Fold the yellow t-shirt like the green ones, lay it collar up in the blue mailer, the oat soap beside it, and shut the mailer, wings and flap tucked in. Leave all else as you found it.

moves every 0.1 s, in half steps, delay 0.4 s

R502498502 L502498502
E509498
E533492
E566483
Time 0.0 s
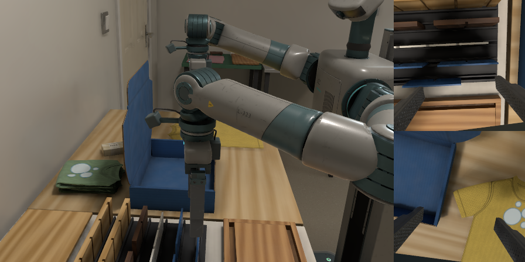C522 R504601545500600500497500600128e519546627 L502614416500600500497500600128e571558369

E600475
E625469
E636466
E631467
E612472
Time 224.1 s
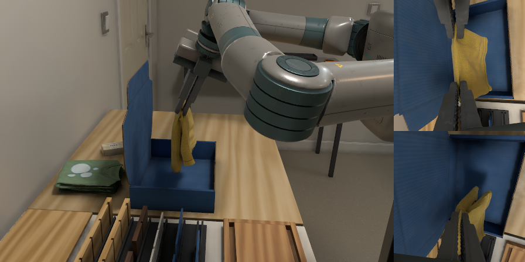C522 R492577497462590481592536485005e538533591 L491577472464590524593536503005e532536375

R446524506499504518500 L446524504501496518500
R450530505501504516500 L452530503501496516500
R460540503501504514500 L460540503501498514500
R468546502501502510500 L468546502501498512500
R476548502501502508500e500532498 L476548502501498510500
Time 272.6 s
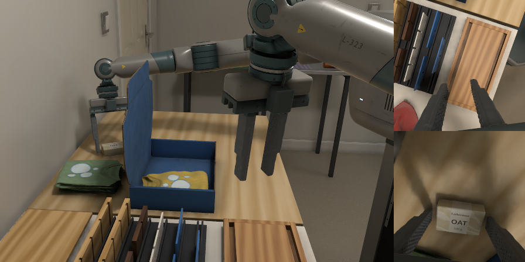C522 R436636543511596473593500536097e513561574 L525576392496599509593500538041e593531335

R503498497500500500497
hold
R504498500500500500497
R504496500
R504496500500500500497
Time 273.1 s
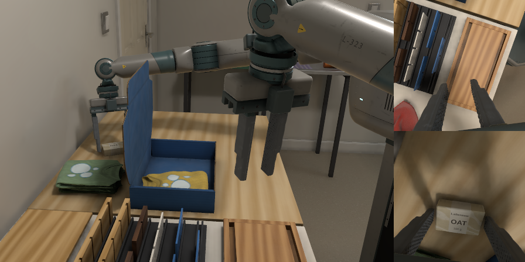C522 R436636543511596472593500536091e513561574 L525576392496599509593500538041e593531335

hold
R503496499500500500497
hold
R503496499500500500497
hold
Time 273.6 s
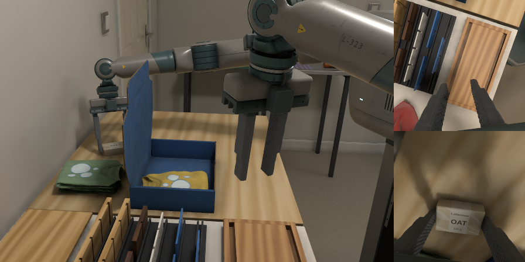C522 R436636543511595472593500536082e513561574 L525576392496599509593500538041e593531335

hold
hold
R504496500500500500497
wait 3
R504492500
R504486501
R502474505
R502462512
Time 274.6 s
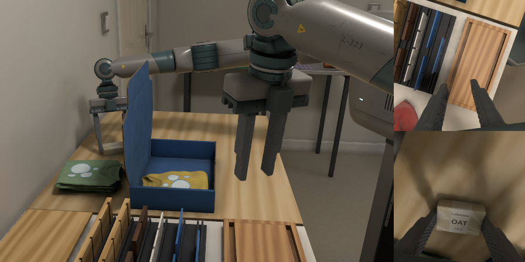C522 R436636543511595472593500536078e513561574 L525576392496599509593500538041e593531335

R506448522
R510436534
R514430545
R517428554
R522432557e520464542
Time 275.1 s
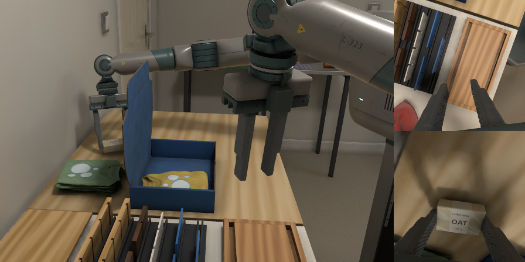C522 R436632544511595472593500536078e513560575 L525576392496599509593500538041e593531335

R529436557
R544448552500502500500
R557460551500506500500
R569470549500508500500
R571474548500508500500
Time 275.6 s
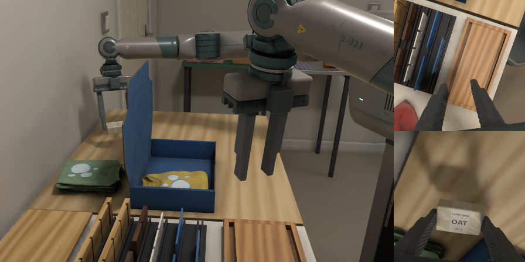C522 R438619554511595472593500536078e515554583 L525576392496599509593500538041e593531335

R572474546500508500500
R573476543500508500500
R579480530498510499500
R585484515498512499500
R591490500498514499500
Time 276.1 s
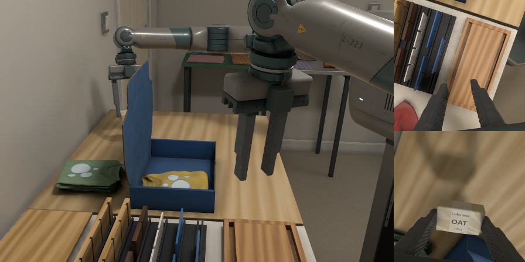C522 R449612565509596472595500532078e526550600 L525576392496599509593500538041e593531335

R593494488498514499500
R596496482500516500500
R596496481501516498500
R599496480499516497500
R599496480498516499500
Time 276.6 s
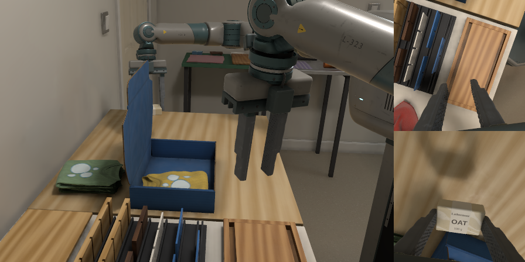C522 R465610569507596471597501524078e540547615 L525576392496599509593500538041e593531335

R597496479498516499500
R593498477498516499500
R572498460498514499500
R547502441498512499500
R524502424498510499500
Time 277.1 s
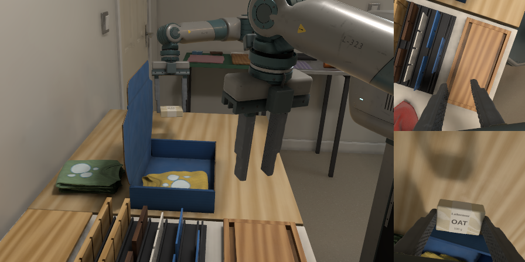C522 R485610565503596471599501513078e555543626 L525576392496599509593500538041e593531335

R513504415500508500500
R509502413500508500500
R509502413500508500500
R509502413498508499500
R510504411498508499500
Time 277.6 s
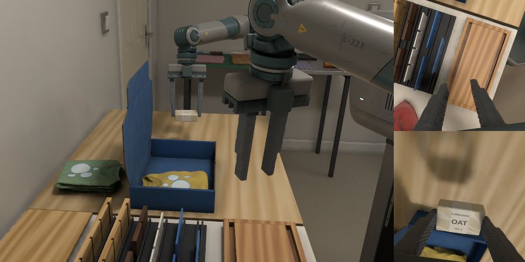C522 R496610556501596470600501504078e562540630 L526576392496599509593500538041e593531335

R507506414498508499500e444520462
R503510417500506500500
R498518426500506500500
R492526434
R490532440499504502500
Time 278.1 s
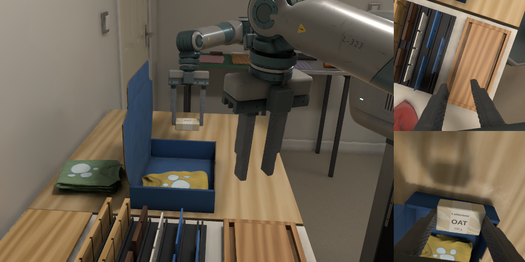C522 R497612538499596470600500498078e552545625 L525576392496599509593500538041e593531335

R488534445
R489540457
R492544471
R496550483
R497552490
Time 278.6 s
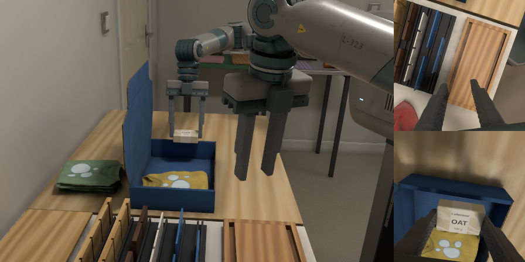C522 R496617524498596470600500494078e542549617 L525576392496599509593500538041e593531335

R498550495
R498542495
R500532496
R501520496
R503510499
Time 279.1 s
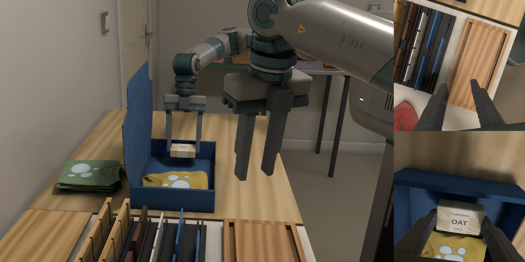C522 R494627519498595470600500494078e538554612 L525576392496599509593500538041e593531335

hold
hold
hold
hold
hold
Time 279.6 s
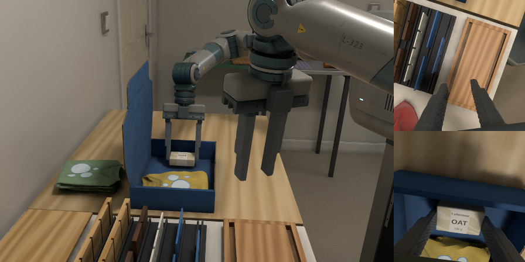C522 R493633518498595470600500494078e537557611 L525576392496599509593500538041e593531335

R503500499
R503504499
R503508499
R503508499
R502508501
R502506501
R503504499
R503502499
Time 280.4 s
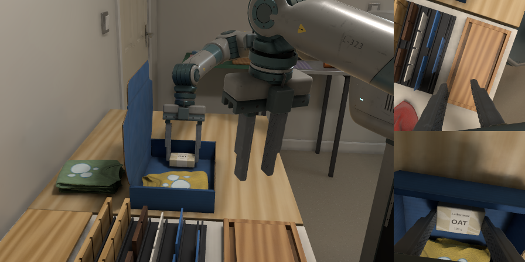C522 R493634518498595470600500494078e537557611 L525576392496599509593500538041e593531335

R503496499
hold
hold
hold
hold
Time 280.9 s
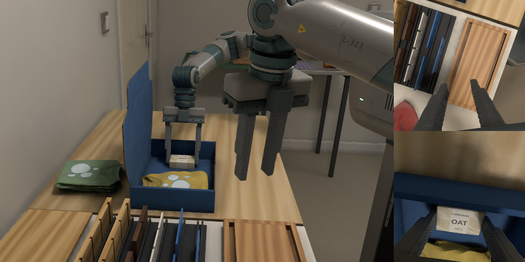C522 R493635518498595470600500494078e537558611 L525576392496599509593500538041e593531335

hold
R503498499500500500518
hold
hold
hold
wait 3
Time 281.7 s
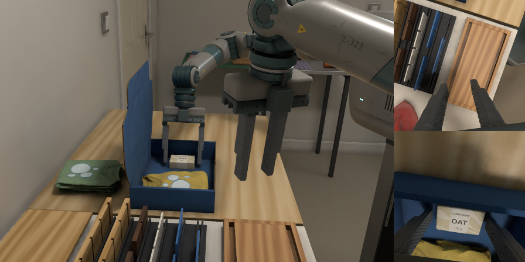C522 R493635518498595470600500494096e537558611 L525576392496599509593500538041e593531335

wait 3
R502498501
hold
hold
R502496501
R502490501
R501482503
R501472503
R503464503
R503458499
R500460483
R499466461
R496476440503502499500
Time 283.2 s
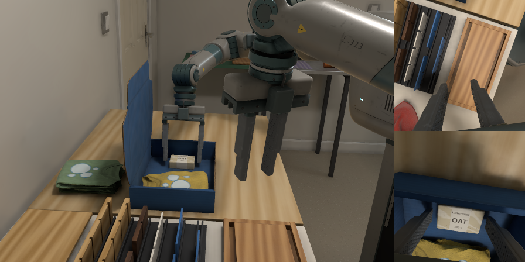C522 R493633519498595470600500494096e538557611 L525576392496599509593500538041e593531335

R494484429504502500497
R494492420509500499500
R492498417511500500500
R494502413511500500500
R495506416511500500500
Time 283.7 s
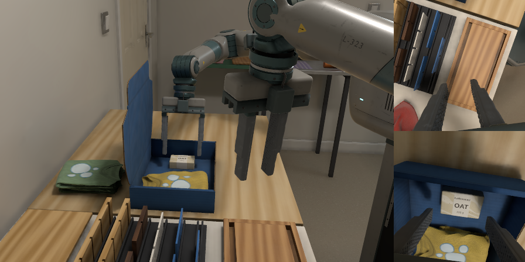C522 R493626514498596470600500494096e535556609 L526576392496599509593500538041e593531335

R495512427508500501497e449514417
R497522438506500500497
R498530458
R500534472502500501500
R502530486
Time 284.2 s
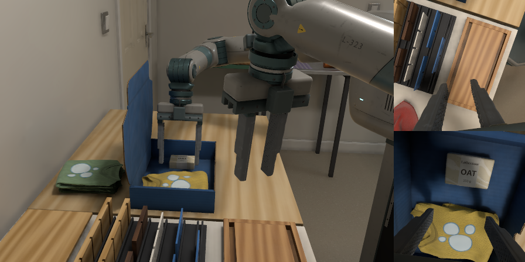C522 R491626498499597477600500494093e523561593 L525576392496599509593500538041e593531335

R501522492
hold
hold
hold
hold
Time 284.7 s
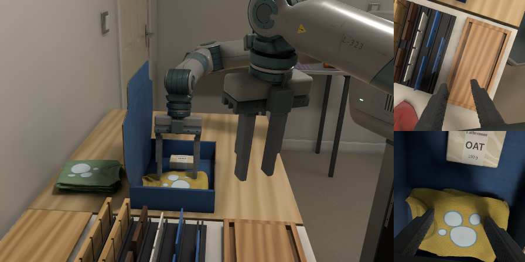C522 R490632489499598480600500494090e517564583 L525576392496599509593500538041e593531335

R503500499
R503502499
R503506499
R502508501
R502508501
hold
R502504501
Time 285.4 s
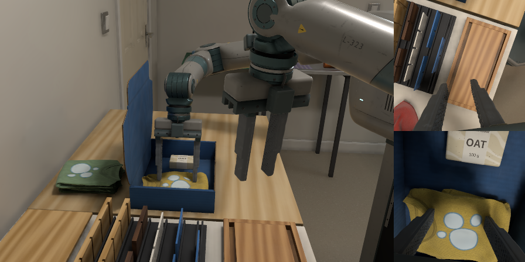C522 R490634488499598480600500494090e517565583 L526576392496599509593500538041e593531335

hold
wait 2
R501504503
R502504505
R503502510
R503502514
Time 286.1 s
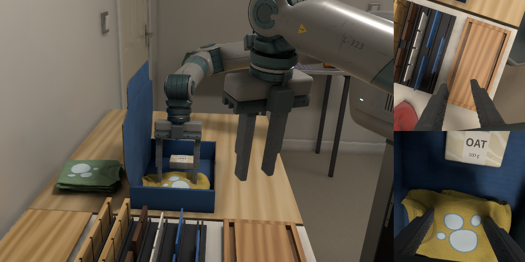C522 R490635489499598480600500494090e518565583 L526576392496599509593500538041e593531335

R503502519
R503504520
R502504522
R503504520
R501502518
R503502514
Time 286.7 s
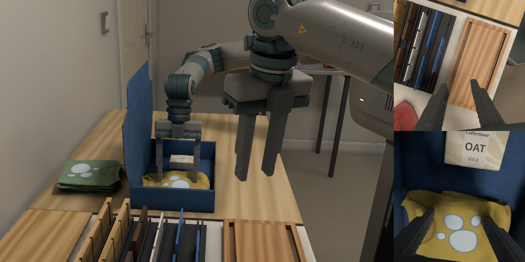C522 R490635490499598479600500493090e518565584 L526576392496599509593500538041e593531335

hold
hold
hold
hold
hold
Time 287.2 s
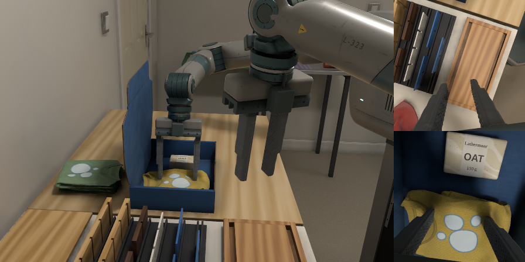C522 R491635493499598479600500493090e520565587 L526576392496599509593500538041e593531335

hold
R502498505
R502492505
R502478505
R502464505502500501497
R503444510
R506430517502500501497
R511416530504500501500
R517406544504500500500
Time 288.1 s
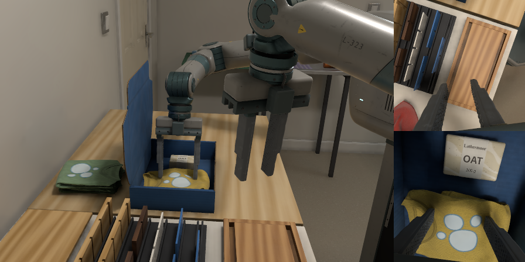C522 R491634494499598480600500494090e520564587 L525576392496599509593500538041e593531335

R520400551506500500500
R521398556507500499497
R520402558507500499500
R517406561507500499497e516450530
R512412565509500499500
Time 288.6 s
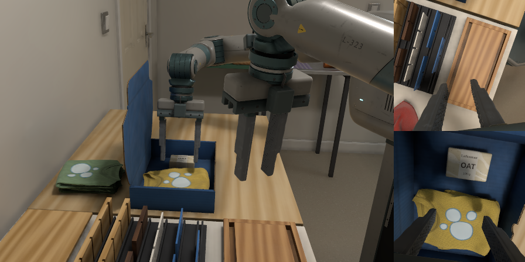C522 R492621498498598481600500493084e521558591 L525576392496599509593500538041e593531335

R511416569509500499497
R510420571512500498500
R509420573512500498497
R508420570512500498500
R508420572511500500497
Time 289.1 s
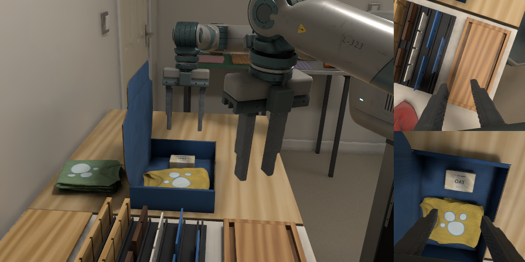C522 R495601510498599486600501493078e524548599 L525576392496599509593500538041e593531335

R508420570509500499500
R508422572509500499497
R508426566509500499500
R508434559509500499497
R508450544509500499500e507476505
